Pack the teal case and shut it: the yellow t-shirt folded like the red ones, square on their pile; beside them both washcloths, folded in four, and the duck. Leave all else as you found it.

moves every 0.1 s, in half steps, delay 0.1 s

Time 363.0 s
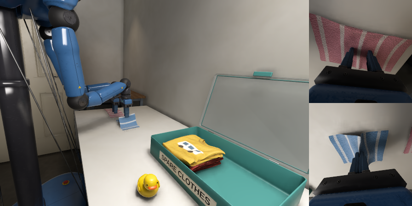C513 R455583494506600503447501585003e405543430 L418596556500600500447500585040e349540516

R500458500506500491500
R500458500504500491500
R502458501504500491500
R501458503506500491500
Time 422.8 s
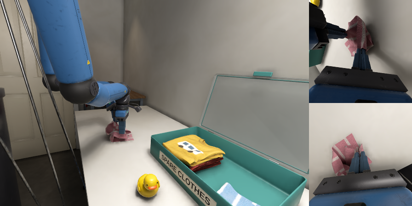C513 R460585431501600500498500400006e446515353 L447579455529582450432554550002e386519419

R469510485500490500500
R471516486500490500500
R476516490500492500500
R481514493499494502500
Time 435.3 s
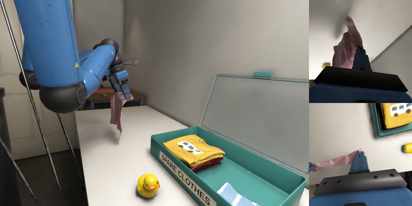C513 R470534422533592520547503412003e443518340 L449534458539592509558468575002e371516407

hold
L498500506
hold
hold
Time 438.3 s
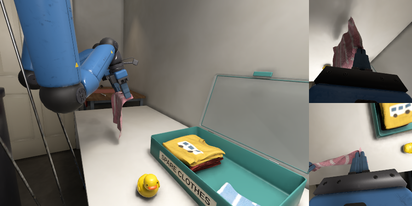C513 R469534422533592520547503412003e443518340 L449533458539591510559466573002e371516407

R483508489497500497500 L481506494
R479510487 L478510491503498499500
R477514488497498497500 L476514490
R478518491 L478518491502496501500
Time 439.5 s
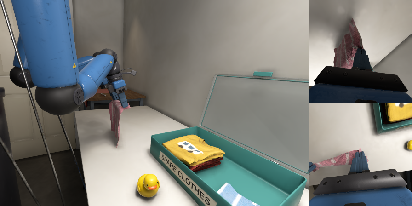C513 R467546422529594516547500412003e443518337 L447546457534594509560471574002e366515404

R523532512495500507500 L522530515497500507500
R525532512494500509500 L524530516495500507500
R527532513494500509500 L526532517494500509500
R529532514495500507500 L526532517496500509500
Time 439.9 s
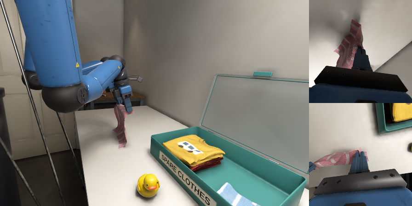C513 R472553425524596513547500412003e444518341 L452553460529596505562477575002e372517409

R529532514495500507500 L525532519496500509500
R528532516494500509500 L527532519497500507500
R528534516495500507500 L527532518497500507500
R529534514496500505500 L527534518497498507500
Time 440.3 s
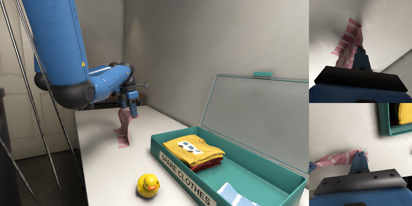C513 R478560428518598509547500412003e447517346 L458560464523597502564483575002e380518415

R531536515496500505500 L527534518498498506500
R533536515496500505500 L529534520498500506500
R530536516496498505500 L529536520498500506500
R532536517496500505500 L529536520498500506500
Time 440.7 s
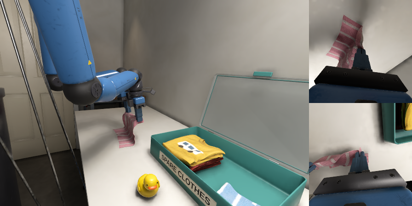C513 R484567432514599507547499412003e450515351 L464567467519598500565488575002e387519421

R533536515496500505500 L529534520498498506500
R533534515496500505500 L530534521498498506500
R532532517496500505500 L530534521498500506500
R532532517498500506500 L530532521498500506500
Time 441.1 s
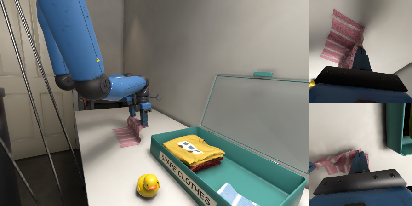C513 R491575436510599504547499412003e454513358 L471575471515599498566492575002e395518426

R533532515499500504500 L530532521
R534532516 L532532522499498504500
R534530518497500501500 L533530520
R534530518497500503500 L533528520499500502500
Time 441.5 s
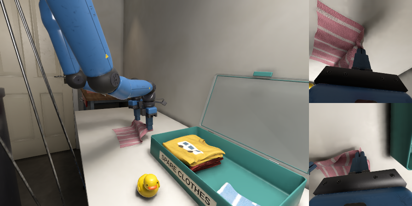C513 R498582440508600503547499412003e459509366 L478582475512599496566495575002e404517432

R534532516 L530526521499500502500
R533530515 L529522520
R529526514 L526518517
R524522510 L522512515
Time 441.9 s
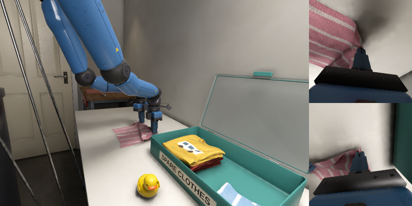C513 R505588444506600502547499412003e466502375 L485587479511599495566496575002e412514437

R519516507 L514508512
R513512505 L510506508
L505504504
hold
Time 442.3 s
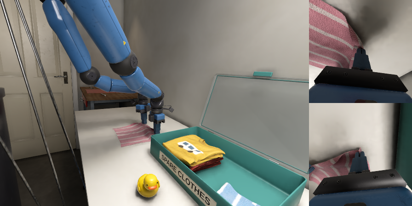C513 R508591446506600502547499412003e471494382 L488589481511599495566496575002e417512440

hold
hold
hold
L499500504499500502538
L499500504497500503500
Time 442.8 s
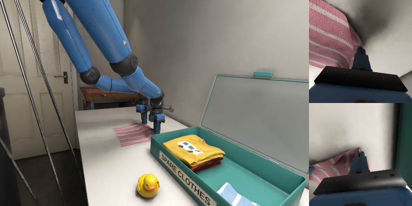C513 R508591446506600503547499412003e471494383 L488589481511599495567496575002e417512440

L500500504494502504500
L501500507494504504500
L502500512493506506500
R501500498 L506498513493506506500
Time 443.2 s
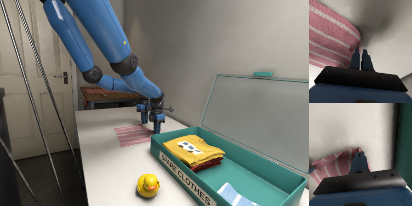C513 R508591446507600502547499412003e471494383 L488589482509599492568500573018e420510443

L508496518496508505500
L510496523500512504500
L508496527503512503500
L506492524503512503500
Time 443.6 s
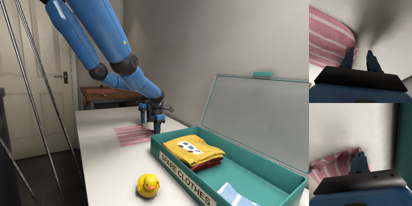C513 R509591446507600502547499412003e471494383 L490589486504599488573505568040e426506448

L501486520507514503500
L497480514510514502500
L494472510513514501500
L494466509512514503500
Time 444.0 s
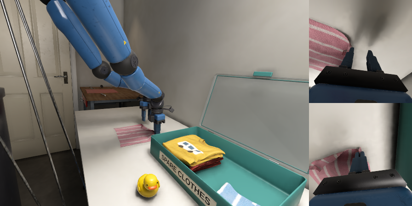C513 R509592446506600502547499412003e471494383 L491586491501600493580503560040e428504450

L497470507508510501500
L498480506506506500500
hold
L500496500500502500500
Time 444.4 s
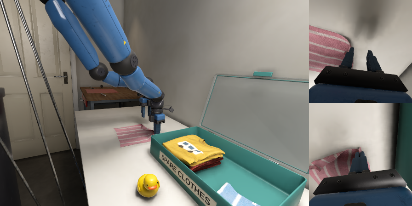C513 R508591446506600502547499412003e471494383 L490580492500600500584500554040e425507447

hold
hold
R500500500500500500538
L496498499
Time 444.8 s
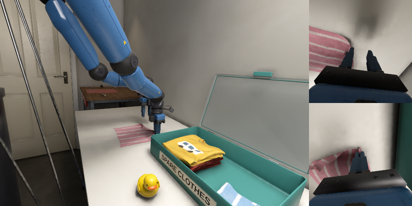C513 R509591446506600502547499412003e471494383 L490579492500600500585500553040e425507447

L495498496
L495498496500502500500
R498494499500502500500 L493496495
R498490499500504500500 L491496494500502500500
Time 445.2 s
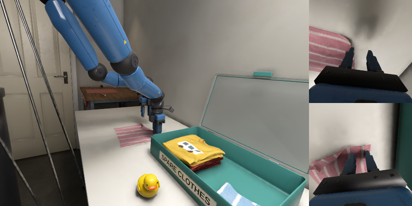C513 R509592446506600502547499412038e472494383 L489579492500600500585500553040e424507446

R500486500502508501500 L490496494
R500482500502512501500 L490494494500502500500
R500480500502514501500 L490496494
R500478500502516501500 L489496491500504500500
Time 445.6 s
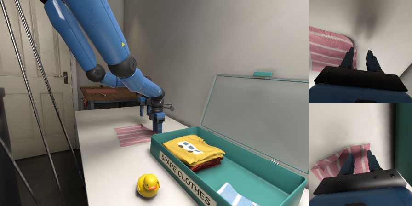C513 R508589446506600502542500409041e470497380 L487578491500600500586500552040e422509445

R500478500502518501500 L489496491
R498482499502522501500 L489496491500502500500
R496484499502526501500 L488498493500504500500
R495486496501528503500 L488498493
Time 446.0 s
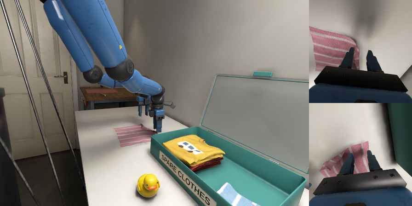C513 R508584446506600503529501404041e469499377 L484577489500600500587500550040e419510443

R493486495501528503500 L489498491500502500500
R491484496501528503500 L489498491500502500500
R485486494499530502500 L489498491500504500500
R484488491499530502500 L488498493
